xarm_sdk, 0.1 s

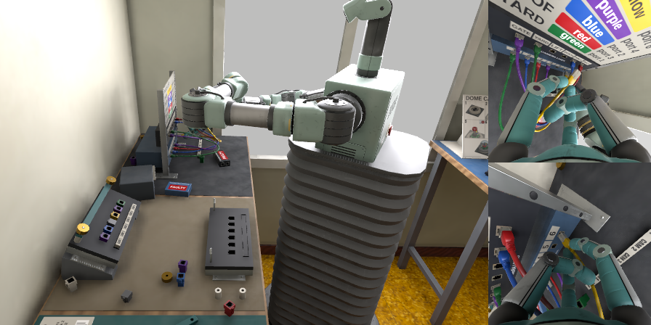R 729 -31 79, 63 40 -67, -56 -36 -74, 15, tips 0 27 100, 9 3 147, -9 2 147. L 639 33 222, 80 -1 -59, 59 -11 80, 15, tips 0 -28 100, 10 -6 147, -7 -3 146. Base. Camera -144 1034 697, 42 -77 -48, -87 -50 5
right.set_servo_cartesian([728.5, -31.2, 78.9, -131.9, 0.2, -57.3])
right.set_gripper_position(90)
right.move_thumb(0.0, 27.5, 100.4)
right.move_index(9.2, 2.9, 146.7)
right.move_middle(-9.1, 2.4, 146.7)
left.set_servo_cartesian([638.9, 32.7, 221.7, 126.7, -5.0, 85.7])
left.set_gripper_position(91)
left.move_thumb(0.0, -27.5, 100.3)
left.move_index(9.7, -5.8, 147.2)
left.move_middle(-7.1, -3.4, 146.3)
base.move(0.0, 0.0, 0.0)

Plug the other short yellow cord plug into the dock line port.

right.set_servo_cartesian([727.0, -27.6, 68.3, -131.9, 0.2, -57.3])
right.set_gripper_position(0)
right.move_thumb(0.0, 27.4, 100.5)
right.move_index(-0.5, 1.4, 142.5)
right.move_middle(0.9, 1.4, 142.4)
left.set_servo_cartesian([639.2, 32.5, 221.6, 126.7, -5.1, 85.7])
left.set_gripper_position(100)
left.move_thumb(0.0, -27.4, 100.3)
left.move_index(-9.3, -2.9, 137.0)
left.move_middle(11.8, -2.4, 136.1)
base.move(-0.1, 0.1, 0.0)
